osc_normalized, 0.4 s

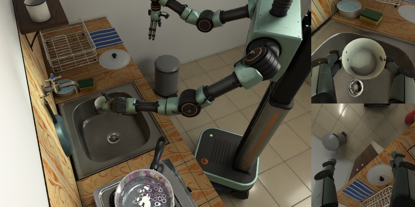R 656 -238 1003, 0 0 -100, 0 100 0, 126, tips 0 -75 146, 12 74 147, -12 74 147. L 761 311 855, 69 -34 -64, -45 -89 0, 76, tips 0 49 146, 12 -46 147, -12 -44 147. Camera 208 1015 1866, 22 -61 -76, -94 -34 0

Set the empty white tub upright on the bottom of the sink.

[0.003, 0.003, -0.223, 0.000, 0.000, 0.000, -1.00, 0.000, 0.000, 0.000, 0.000, 0.000, 0.000, 0.000, 0.000, 0.000, -0.002, -0.002, -0.225, 0.000, 0.000, 0.000, 0.03, 0.000, 0.000, 0.000, 0.000, 0.000, 0.000, 0.000, 0.000, 0.000]
